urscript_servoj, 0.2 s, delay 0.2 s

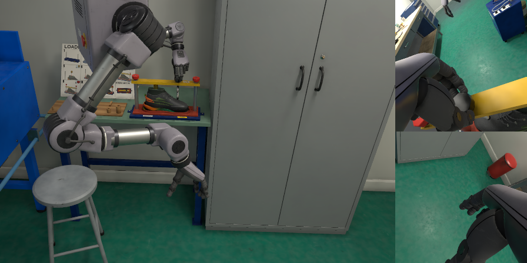R joints -50 6 130 0 -60 0, 143 -299 883, -28 -9 -96, 96 6 -29, 96, tips 15 -12 123, 26 105 124, 5 106 125, -16 106 122, -40 102 103. L joints 15 39 88 77 -107 -91, 419 418 988, 0 0 -100, 18 98 0, 28, tips 16 -26 124, 22 -68 125, 5 -70 125, -12 -43 56, -28 -40 50. Torso joints 599. Base. Camera -258 -1154 1691, 39 76 -51, 90 -44 4
servoj([-0.8790, 0.1039, 2.2746, -0.0025, -1.0394, -0.0014]) # right
rq_move(0) # right
set_thumb([0.015, -0.012, 0.123]) # right
set_index([0.026, 0.105, 0.124]) # right
set_middle([0.005, 0.106, 0.125]) # right
set_ring([-0.016, 0.106, 0.122]) # right
set_little([-0.040, 0.102, 0.103]) # right
servoj([0.2624, 0.6878, 1.5316, 1.3457, -1.8732, -1.5922]) # left
rq_move(181) # left
set_thumb([0.016, -0.026, 0.124]) # left
set_index([0.022, -0.068, 0.125]) # left
set_middle([0.005, -0.070, 0.125]) # left
set_ring([-0.012, -0.043, 0.056]) # left
set_little([-0.028, -0.040, 0.050]) # left
set_torso([0.599])
set_base([0.000, 0.000, 0.0000])

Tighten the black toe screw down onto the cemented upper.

servoj([-0.8816, 0.1037, 2.2748, -0.0003, -1.0382, -0.0016]) # right
servoj([0.2033, 0.7321, 1.5854, 1.3884, -1.7490, -1.4605]) # left
rq_move(172) # left
set_thumb([0.016, -0.025, 0.124]) # left
set_index([0.022, -0.070, 0.124]) # left
set_middle([0.005, -0.071, 0.125]) # left
set_little([-0.027, -0.040, 0.051]) # left
set_base([0.000, 0.000, -0.0003])
